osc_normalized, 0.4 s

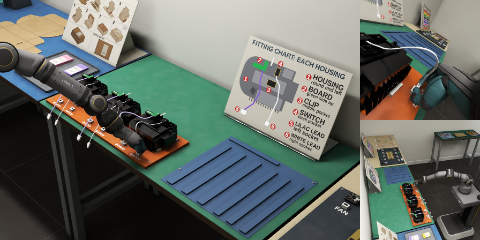R 578 -297 27, 30 1 -95, 13 -99 3, 1, tips 18 28 91, 15 46 92, 5 37 52. Base. Camera -292 -1432 1079, 57 61 -55, 73 -69 -1

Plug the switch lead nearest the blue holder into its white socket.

[-0.001, 0.003, -0.020, 0.000, 0.000, 0.000, 0.99, -0.002, 0.013, -0.013, 0.001, -0.017, -0.018, 0.000, 0.000, 0.000, 0.000, 0.000, 0.000]
